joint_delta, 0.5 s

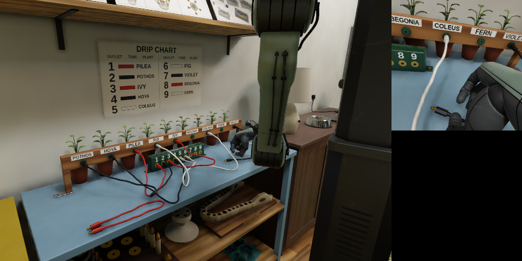R joints 72 16 84 38 -80 -26, 394 -456 813, 24 32 -92, 79 -61 0, 10, tips 22 35 128, 23 77 130, 8 52 89, -13 48 79. Torso joints 655. Base. Camera -109 573 1263, 56 -78 -28, -81 -59 1

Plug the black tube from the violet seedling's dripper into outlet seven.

R478478471507555480501t500500500i500500500m500500499r500500500
